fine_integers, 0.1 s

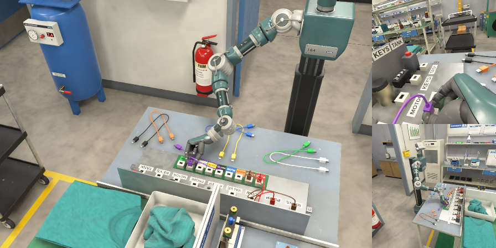R 631 -426 847, 74 -8 -67, -4 -100 8, 3, tips 21 34 124, 16 59 126, 7 45 63, -10 43 56, -22 41 51. Base. Camera 1566 -58 2003, -68 -27 -68, -33 94 -5
63127,-42609,84690,27906,-84,12402,341,2056,3355,12395,1627,5908,12593,692,4483,6299,-1038,4279,5590,-2179,4141,5101,0,0,0

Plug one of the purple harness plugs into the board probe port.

63127,-42560,84363,28069,-140,12099,0,2049,7076,10524,2398,2103,10338,687,4502,6358,-1072,4318,5631,-2136,4142,5107,-2,6,1
